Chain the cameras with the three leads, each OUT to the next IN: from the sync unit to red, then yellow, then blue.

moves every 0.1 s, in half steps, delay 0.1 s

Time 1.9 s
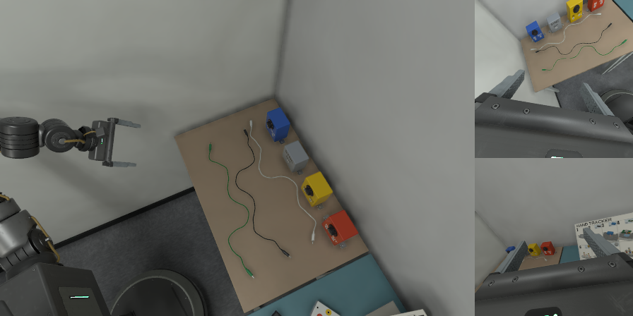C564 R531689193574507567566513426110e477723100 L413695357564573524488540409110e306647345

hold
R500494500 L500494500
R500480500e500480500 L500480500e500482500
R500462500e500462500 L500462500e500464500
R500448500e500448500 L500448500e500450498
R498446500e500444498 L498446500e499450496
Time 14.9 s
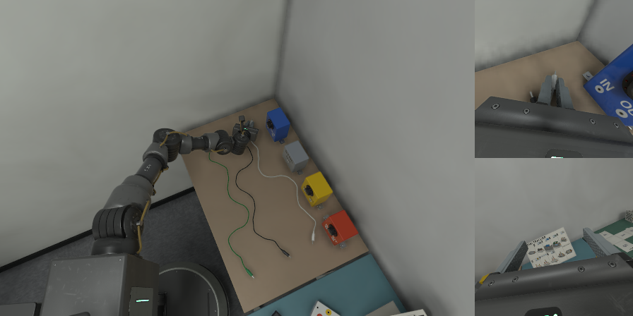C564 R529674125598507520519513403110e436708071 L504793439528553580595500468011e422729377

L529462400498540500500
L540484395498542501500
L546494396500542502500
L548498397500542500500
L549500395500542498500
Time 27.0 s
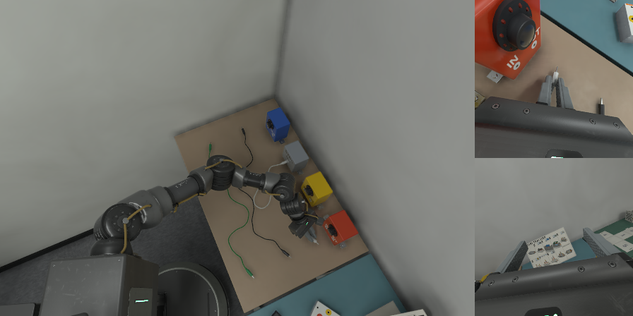C564 R529674124598507520519513403110e436708071 L564795302547578458433500425011e474732349

L496494499499460498500
L497494497499460498500
L496494499500460500500
L496494499500460500500
L497494497500460500500
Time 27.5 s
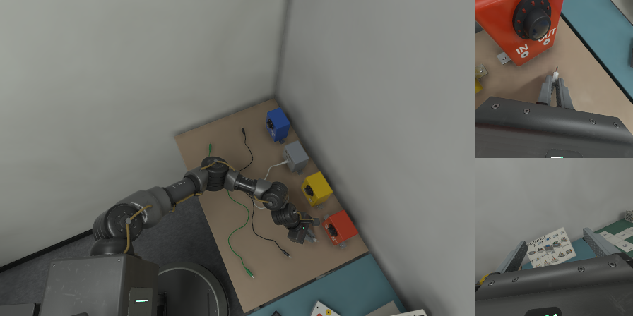C564 R529674124598507520519513403110e436708071 L563794302558578476463500407011e468738350

L495496497500460500500
L496494499500460500500
L498494501502460500500
L496494499502460500500
L496494499500460500500
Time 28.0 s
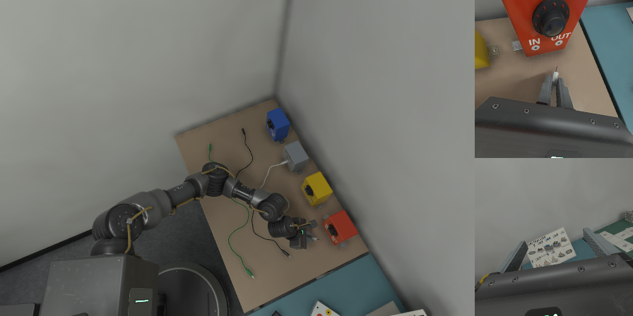C564 R529674124598507520519513403110e436708071 L562792302563578497495500400011e468742347

L496494501500460500500
L497494503500458500500
L497496503502458500500
L499498506502462500500
L499500512500470500500
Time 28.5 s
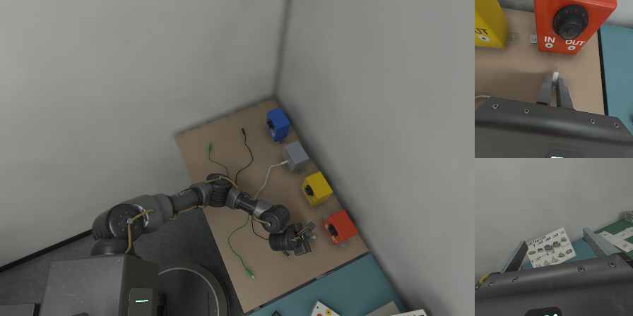C564 R529674124598507520519513403110e436708071 L561791302560578519530500404011e471746338

L501504521500480500500
L500504518500490500500
hold
L500500502
hold
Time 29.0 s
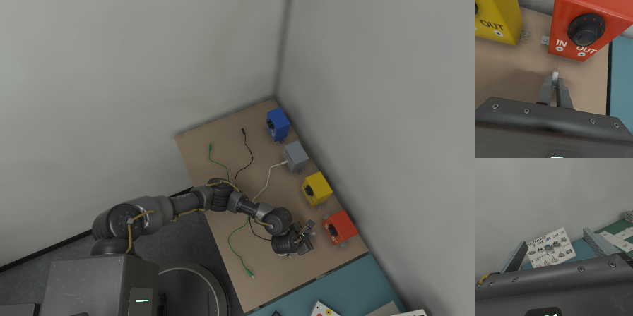C564 R529674125598507520519513403110e436708071 L562792306557578526541500409011e472748334

hold
hold
hold
hold
L530500513
L554500524
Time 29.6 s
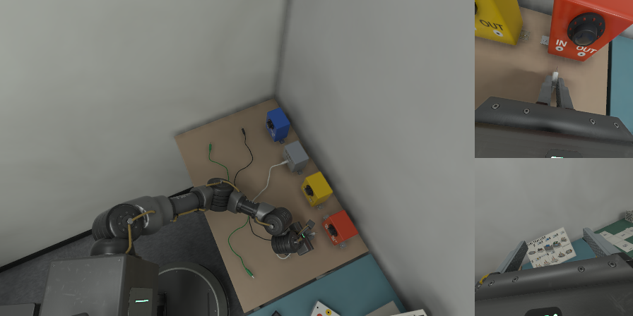C564 R529674124598507520519513403110e436708071 L562792305557578526541500409011e472748334

L555498526
L534500514
L522498510
L518498509
L517498508
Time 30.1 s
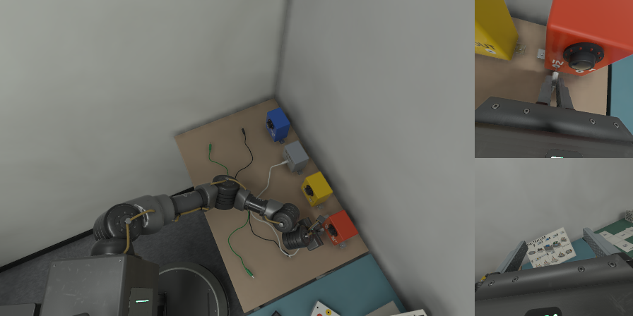C564 R529674124598507520519513403110e436708071 L571792309557578526541500409011e478742334

hold
L517498508
hold
hold
L503498503
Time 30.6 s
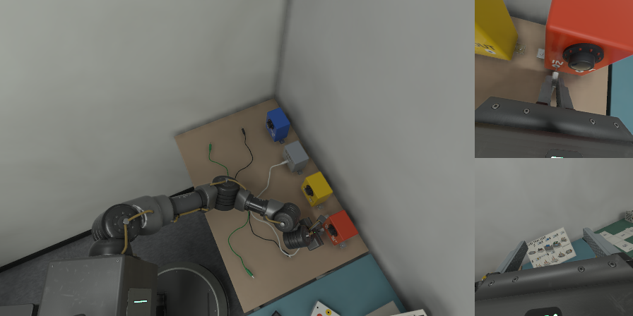C564 R528673124598507520519513403110e436708071 L571792309556579525540500408011e478742333

L492498498e484512506
L488500497
L486500499
L497496503
L509498506
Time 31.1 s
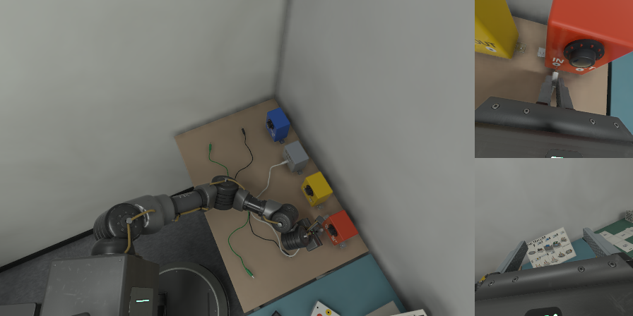C564 R529674125598507520519513403110e436708071 L570792309558578526541500409011e476744334

L518500509
L520500509
L515500508
hold
hold
